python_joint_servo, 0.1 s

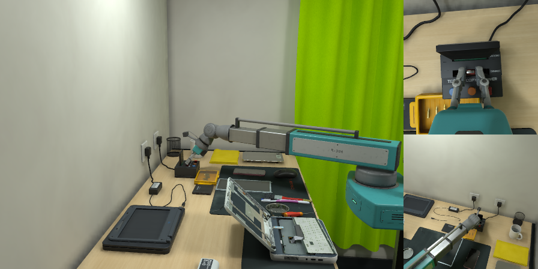R joints 26 115 120 18 -56 -30, 814 -310 64, 61 -1 -79, -1 -100 0, 17. Torso joints 469. Camera 519 1437 602, 13 -97 -22, -99 -13 0
arm.servo_j([0.446, 0.115, 0.120, 0.314, -0.984, -0.527])
arm.gripper.move(0.017)
torso.move(0.469)

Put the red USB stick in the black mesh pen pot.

arm.servo_j([0.447, 0.115, 0.120, 0.315, -0.983, -0.527])
arm.gripper.move(0.000)
torso.move(0.483)
